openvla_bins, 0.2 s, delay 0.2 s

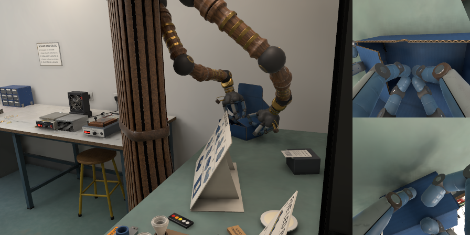R 467 91 1769, -33 68 65, -73 -62 29, 17, tips 0 0 179, 34 0 132, -1 36 132, -100 2 178. L 383 16 1870, 28 96 -4, -91 28 31, 10, tips 0 15 179, 15 0 178, 0 -15 179, -15 0 179. Base. Camera 629, -5 -96 -27

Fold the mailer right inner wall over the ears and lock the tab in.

128 131 128 127 129 123 20 128 128 128 128 128 128 128 128 128 130 126 129 129 134 129 127 125 131 13 128 128 128 128 128 128 128 128 128 128 128 128 128 128 128
